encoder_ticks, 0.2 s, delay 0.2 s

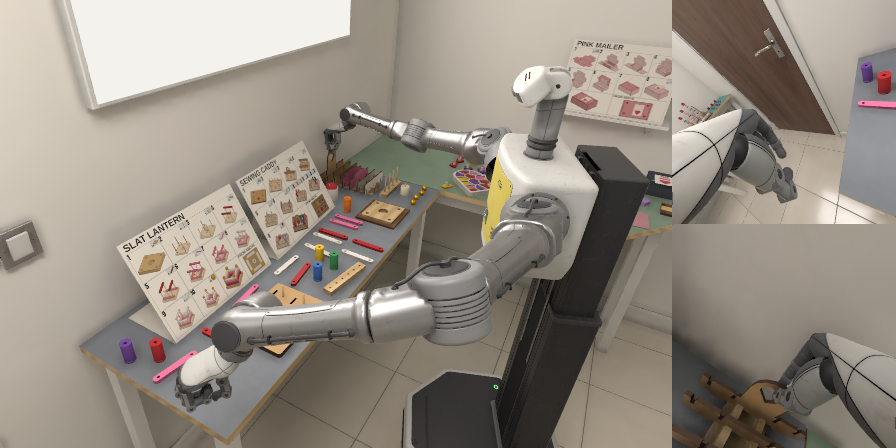R joints 48 60 -12 33 59 -54 -10, 685 -805 939, 7 -2 -100, 93 -37 7, 0, tips 17 41 134, 18 57 135, 7 47 77, -11 44 69. L joints 81 81 -98 72 -96 41 -137, 702 547 973, 0 0 -100, -90 -43 0, 6, tips 17 -34 123, 18 -67 124, 7 -47 80, -11 -43 71. Torso joints 727. Base. Camera 384 1064 1720, 12 -84 -52, -99 -16 2
2589,2736,1915,2424,2715,1437,1938,0,17,41,134,18,57,135,7,47,77,-11,44,69,2972,2971,932,2865,954,2510,486,6,17,-34,123,18,-67,124,7,-47,80,-11,-43,71,727,0,0,2048

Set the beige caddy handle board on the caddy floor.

2587,2754,1924,2467,2705,1402,1965,0,21,73,119,25,26,118,7,47,72,-11,44,64,2972,2972,932,2865,954,2510,486,6,17,-34,123,18,-66,124,7,-47,80,-11,-43,71,727,0,0,2048
